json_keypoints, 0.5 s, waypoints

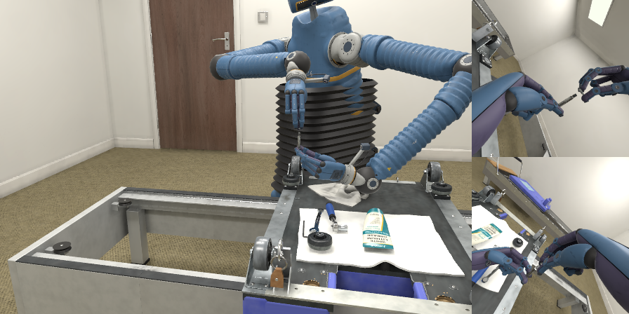R 631 541 281, 16 21 -97, 69 68 26, 8, tips 15 29 144, 24 52 142, 7 52 142, -8 33 66. L 628 547 202, 39 -83 40, -90 -43 -2, 0, tips 16 -32 144, 14 -52 143, 7 -36 66, -10 -36 57. Camera 1417 1496 517, -49 -83 -27, -86 51 -2
{"right": {"points": [612.2, 516.0, 396.9, 621.2, 531.8, 277.4, 640.5, 550.7, 284.6], "thumb": [15.0, 29.0, 144.1], "index": [23.7, 52.0, 141.8], "middle": [6.6, 51.9, 141.5], "ring": [-8.5, 32.6, 66.1]}, "left": {"points": [582.1, 646.5, 153.8, 619.4, 542.4, 201.5, 637.5, 551.0, 201.8], "thumb": [16.4, -31.8, 144.4], "index": [14.1, -52.4, 142.6], "middle": [6.5, -36.4, 66.4], "ring": [-9.6, -36.1, 57.2]}}

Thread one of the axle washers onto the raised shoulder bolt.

{"right": {"points": [614.0, 516.9, 388.5, 623.0, 533.5, 269.3, 640.8, 550.9, 275.8], "thumb": [15.2, 31.1, 144.2], "index": [23.2, 51.0, 141.5], "middle": [6.6, 51.1, 141.2], "ring": [-8.5, 32.1, 66.7]}, "left": {"points": [581.3, 647.2, 155.6, 618.7, 542.6, 202.1, 636.8, 551.2, 202.4], "thumb": [15.5, -53.1, 141.9], "index": [19.1, -27.7, 129.8], "middle": [7.4, -36.1, 66.1], "ring": [-9.6, -35.1, 58.0]}}
